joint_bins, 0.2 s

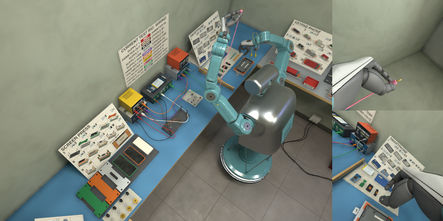R joints 152 73 -83 123 -83 99 -125, 469 -309 223, 0 4 -100, 100 -7 -1, 11, tips 15 29 124, 15 65 125, 6 44 74. L joints 141 6 -26 58 -86 50 -76, 479 -18 717, -37 -82 43, -91 41 -1, 1, tips 16 -34 125, 16 -55 126, 6 -46 63. Torso joints 91. Base. Camera 76 1067 1474, 35 -40 -85, -77 -64 -1

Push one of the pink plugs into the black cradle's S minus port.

128 128 128 128 128 128 128 28 128 128 128 128 128 128 128 128 128 126 119 123 117 121 113 126 1 128 128 128 128 128 128 128 128 128 128 128 128 128
